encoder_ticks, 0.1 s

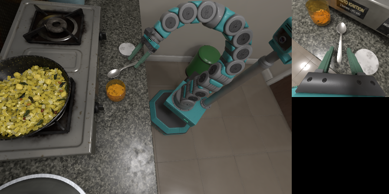R joints 62 -5 13 25 8 22 131, 306 -320 866, 68 -17 -71, -24 -97 0, 44. Torso joints 203. Camera 660 -54 1432, -40 -16 -90, -64 76 15
2757,1987,2192,2330,2139,2300,3537,44,203

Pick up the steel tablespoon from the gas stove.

2754,1987,2190,2336,2142,2289,3538,44,203
